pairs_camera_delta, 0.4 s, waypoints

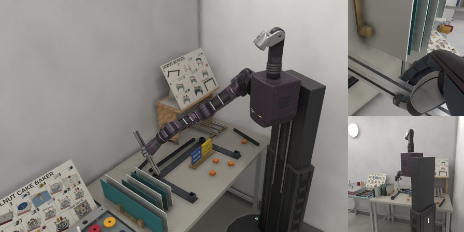R -146 198 1606, -53 31 79, -46 68 -57, 16, tips 13 26 104, 17 55 105, 4 54 105, -11 52 102, -24 51 91. Base. Camera 1157, -7 -87 -50

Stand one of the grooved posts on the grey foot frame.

position x=+1 y=+6 z=+3 rotation rx=-0.1 ry=-0.1 rz=+0.1 grip=-14 thumb thumb_x=+2 thumb_y=+28 thumb_z=-13 index index_x=+0 index_y=-17 index_z=-6 middle middle_x=-1 middle_y=-6 middle_z=-2 ring ring_x=+0 ring_y=-3 ring_z=-1 little little_x=+0 little_y=+0 little_z=+0 | base forward=+0 left=+0 turn_left=+0.0
